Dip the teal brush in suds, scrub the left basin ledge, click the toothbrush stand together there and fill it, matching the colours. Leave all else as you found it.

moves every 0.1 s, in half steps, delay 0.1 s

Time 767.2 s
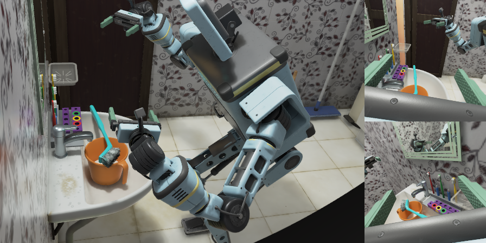C536 R453677629455508411411502545110e529729689 L482678496474506596596515525110e558721443

hold
B500498498
B500493494
B500486489
B500478484
B499473479
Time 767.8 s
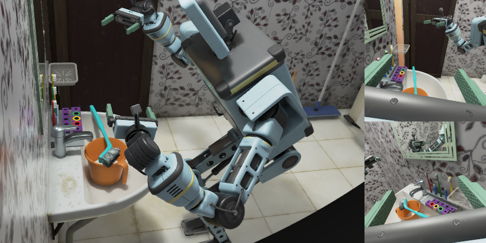C536 R453677635453508412412502548110e530729693 L479678502476506597596515523110e555721446

B499469476
B499467474
B499466474
B499468475
B500470477
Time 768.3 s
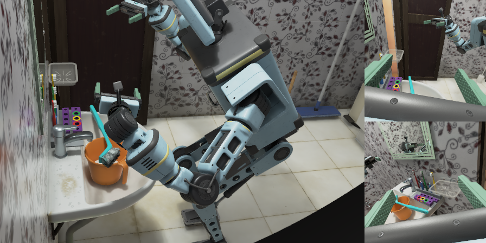C536 R454677664445508417417503555110e536729713 L467679529485506599598515514110e538721465

B500475480
B500480484
B500487489
B500494495
hold
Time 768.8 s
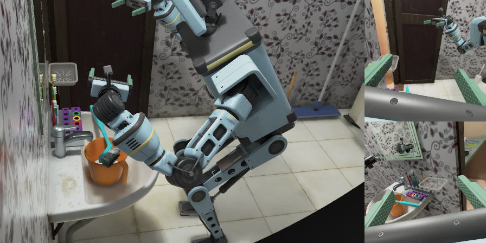C536 R456677683440507420420503560110e541729728 L461678548491507599599515508110e526721481

hold
hold
hold
L498508504495498497460
L497518508488496495460
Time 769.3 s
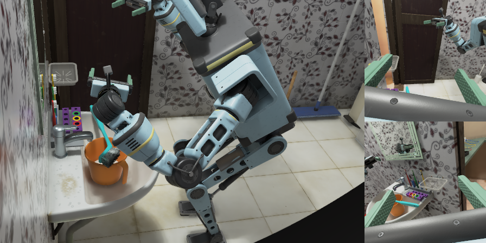C536 R456677682440508420420503560110e541729729 L461679547491507599599515508109e526721481

L492530515478496493460
L489542521471494491463
L489548521467492489500
L489550521465490488500
L489550521464490486500
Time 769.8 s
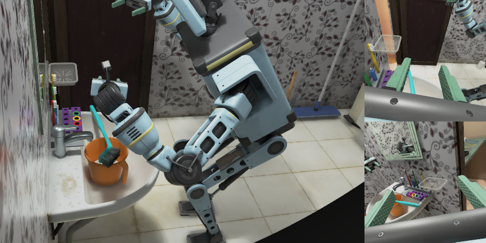C536 R456677682440508420420503560110e541729729 L459689552487531594599509510050e525717479

L489550521465492488500
L489550521465492488500
L489550521465490488500
L489548521462490488500
L489548521462492488500
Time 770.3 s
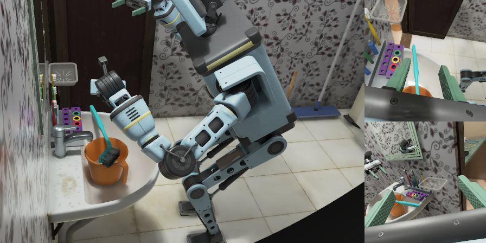C536 R456677682440508420420503560110e541729729 L456703557486562577599502517050e520710479

L490546519465492488500
L492548518465490488500
L492548518465490488500
L490546519464492486500
L490546519464492486500
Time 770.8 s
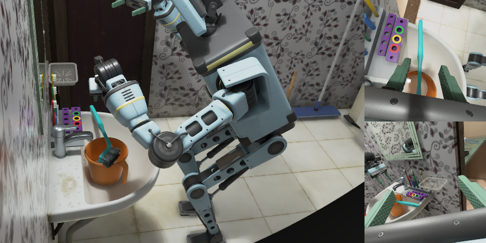C536 R456677682440508420420503560110e541729729 L454716563489585551597498524050e511704485

L492544518465492488500
L493544517465492488500
L493544517464490489500
L492544518464490489500
L492542518465492488500
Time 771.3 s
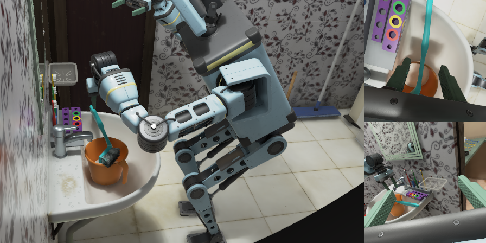C536 R456677682440508420420503560110e541729729 L452728567496598519594497533050e500699498

L493542519465492488500
L495542518465492488500
L493542517465492488500
L493538517468492488500e480506577
L495526512474494491500e488510562
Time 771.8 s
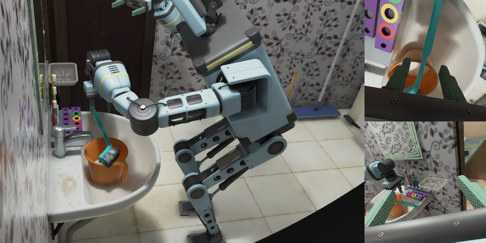C536 R456677682440508420420503560110e541729729 L450739572507599487591499540050e492697516

L498518507482496495500
L500508503
hold
hold
L500512500500500500494
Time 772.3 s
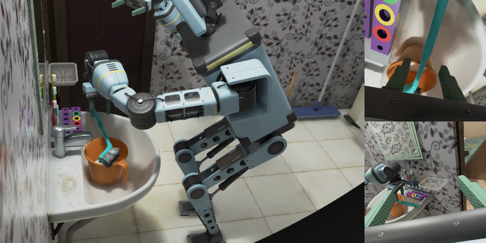C536 R456677682440508420420503560110e541729729 L449742573511597476590500543050e490698526

L500528503
L498550504
L500566506500502500494
L500566506
L500556506
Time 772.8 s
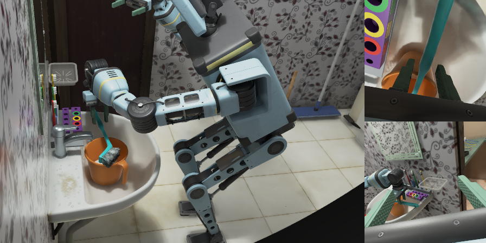C536 R456677682440508420420503560110e541729729 L449754574511596476591500542038e491703527

L498542504
L498530504
L499516501
L500506500
hold
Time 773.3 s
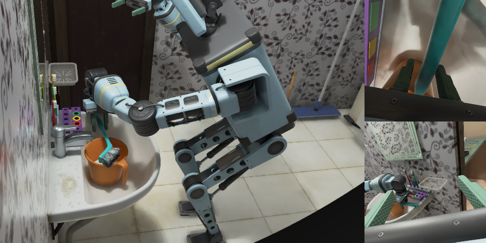C536 R456677682440508420420503560110e541729729 L449762575511597476591500542038e492708529

L500500500500500500462
hold
hold
hold
hold
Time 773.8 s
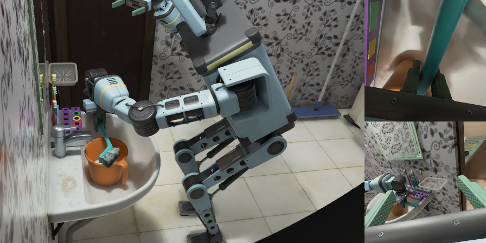C536 R456677682440508420420503560110e541729729 L449763575511597476591500542019e493708529

hold
L501484501504500502500e498488489
L500464503508500503500
L501440504515502508500
L505424512521504511500e505494463
L506416516526504514500e512514468
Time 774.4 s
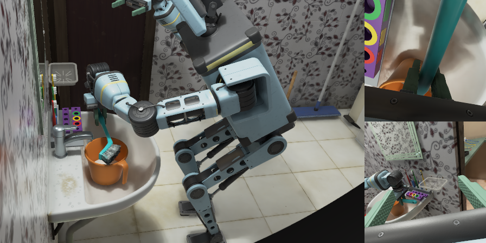C536 R456677682440508420420503560110e541729729 L449753576506599485591501541019e492705525

L509418516529502517500e517532474
L511422512532502518500e520536477
L511424506532504518500e520530477
L514426501532504518500e518526476
L517430498532504518500e518524476
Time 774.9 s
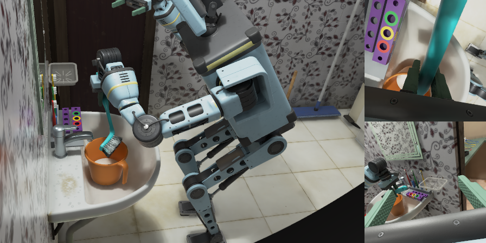C536 R456677682440508420420502560110e541729729 L452731580490599514592504539019e497712517

L519434494532504518500
L519438491532504518500
L519444486532504518500
L521446481532504518500
L524452476532504518500
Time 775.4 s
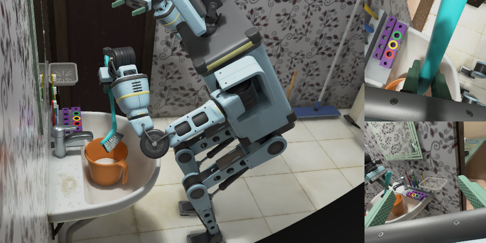C536 R456677682440508420420503560110e541729729 L457714577476587543592507537019e503718508

L524458473532504518500
L525462468530504519500
L526466466530504519500
L528470465532504518500
L528474462532504518500
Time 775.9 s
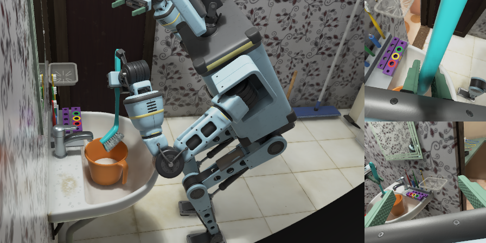C536 R456677682440508420420503560110e541729729 L464703569465565567592512537019e515727498

L528480459532504518500
L529484458532504518500
L528488456530504516500
L527490458527504516500
L520494469522504513500
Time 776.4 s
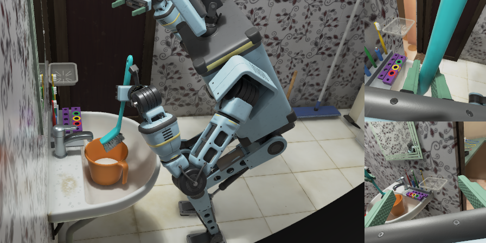C536 R456677682440508420420503560110e541729729 L471698557459536584591515538019e534739493

L514498480515502508500
hold
L501500499501500501500
hold
hold
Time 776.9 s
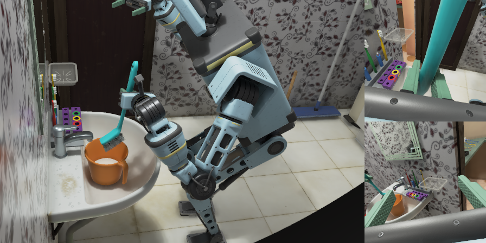C536 R456677682440508420420503560110e541729729 L474698554458526587591516539019e542745495

L501518501499500501500
L501540504497500505500
L502568506497500508500
L504586507494500511500e567538534
L508594509494500511500e571538538
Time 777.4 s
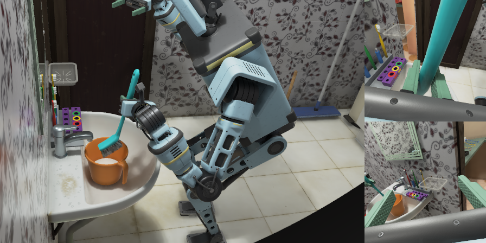C536 R456677682440508420420503560110e541729729 L474708554457525587590521539019e549748497

L511590506494500511500
L512584505495500510500
L512578505495500510500
L511568506495500510500
L510552505495500507500
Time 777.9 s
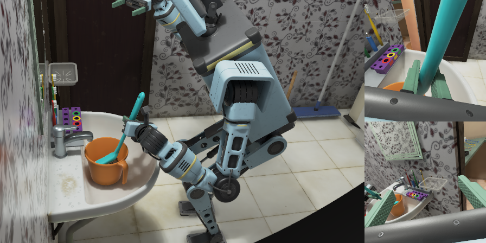C536 R456677682440508420420503560110e541729729 L477731556454524585587532538019e567756505

L504526502
L500500500
L496476498500502497500
L492456497503500495500
L486426493505500493500e445490480
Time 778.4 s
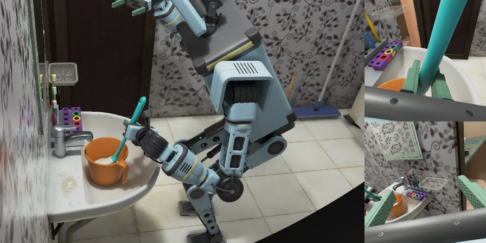C536 R456677682440508420420503560110e541729729 L477733556454525585587533537019e571756506

L485402492505500490500e425480473
L492390488505500490500e422470463
L503390482503500495500e429466459
L512406468501500501500
L516428451497502508500
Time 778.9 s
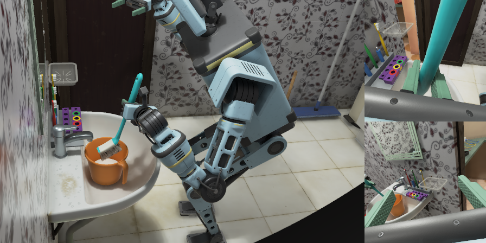C536 R456677682440508420420503560110e541729729 L476707553456526586589526538019e553750498

L512466426493502517500
L501502408490502525500e529496482
L482532417487502530500e527508503
L465548440487504533500
L448560463487504533500
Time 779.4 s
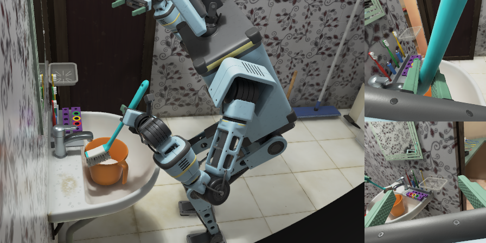C536 R456677682440508420420502560110e541729729 L475704533453523585582546533019e554746492

L442564479487502530500
L447558491490500522500
L456548499494500511500
L469536504496500504500
L478524506
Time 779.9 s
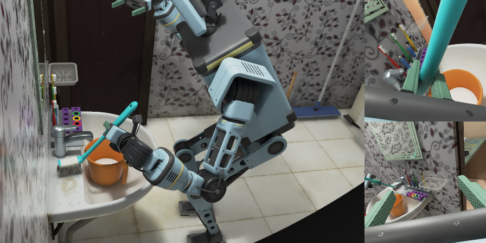C536 R456677682440508420420503560110e541729729 L461719529450519584571564528019e552750498

L489512502
L496506501501500499500
hold
hold
L500504497
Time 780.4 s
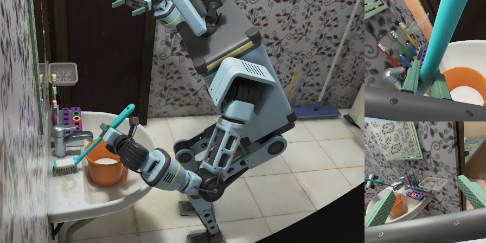C536 R456677682440508420420502560110e541729729 L459721530449519584570566527019e551750499

L503504482
L505504461
L511504431
L520504408
L525504395
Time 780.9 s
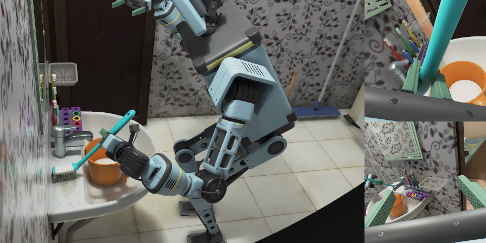C536 R456677682440508420420503560110e541729729 L461721519449518584570566527019e552749496

L526504400
L525504422
L520504450
L510504491
L498504528
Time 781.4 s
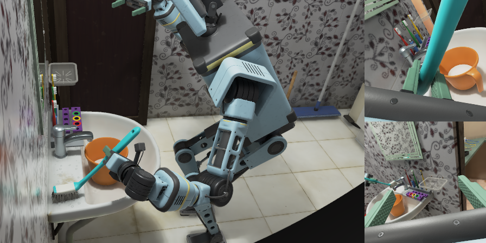C536 R456677682440508420420503560110e541729729 L466721500449518584569566528019e555743487

L489504566
L482504594
L478504605
L475504602
L478504578
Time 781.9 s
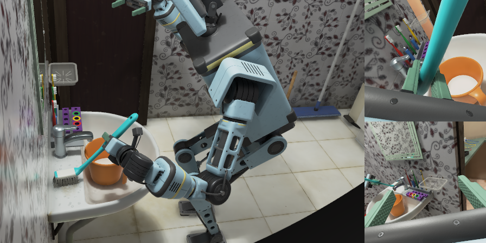C536 R456677682440508420420503560110e541729729 L462721520449519584570567527019e555747493

L483504550
L492504509
L502504472
L513504433
L520504408
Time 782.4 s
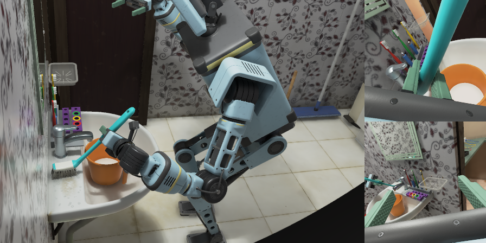C536 R456677682440508420420503560110e541729729 L460721524449518584570567527019e552749496

L525504398
L526504400
L523504421
L520504450
L510504491
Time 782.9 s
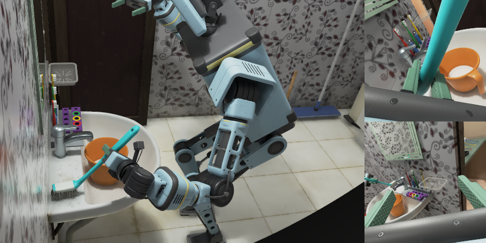C536 R456677682440508420420503560110e541729729 L465721501449518584569567527019e556743486

L500504530
L489504569
L482504594
L477506603
L476504599
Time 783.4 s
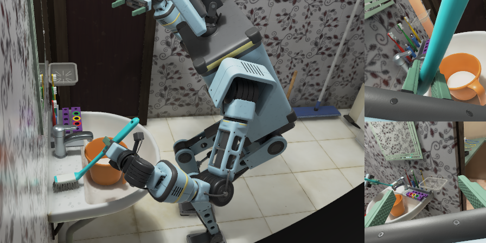C536 R456677682440508420420503560110e541729729 L463721515449519584569567527019e557745489

L478504578
L484504551
L494504511
L502504472
L510504433
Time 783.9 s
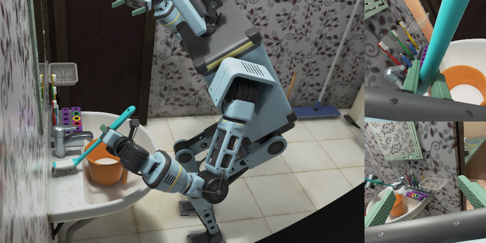C536 R456677682440508420420503560110e541729729 L460721527449519584570566527019e553748495

L520506408
L525504398
L526504400
L523504421
L520504450
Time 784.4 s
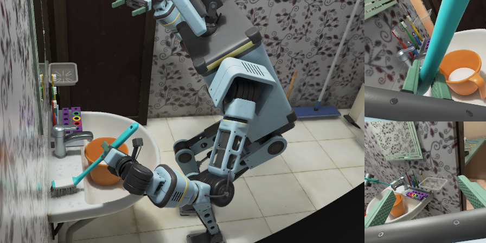C536 R456677682440508420420503560110e541729729 L464721504449518584569567527019e556743487

L509504492
L500504530
L490504567
L483504592
L477504603
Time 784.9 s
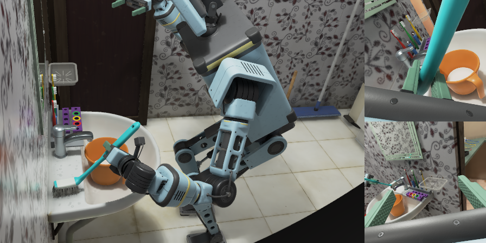C536 R456677682440508420420503560110e541729729 L465721509449519584569567527019e558743486

L474504600
L477504579
L484504554
L493504528
hold
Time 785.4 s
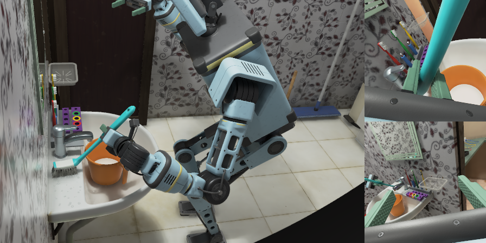C536 R456677682440508420420503560110e541729729 L459721529449519584569567527019e554748493

L500504503
hold
L500498500500500500500
L500486500502500493500
L499470501499498487500
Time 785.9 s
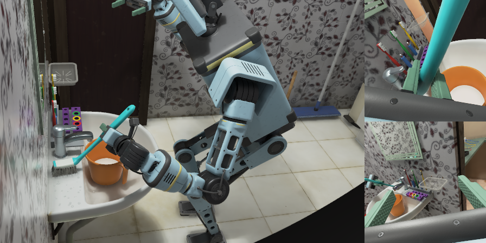C536 R456677682440508420420503560110e541729729 L459721530449519584570566527019e554748494

L498452507496494480500
L499442514493492474500
L499446520492490470500
L499458523492490467500
L497468524492488467500
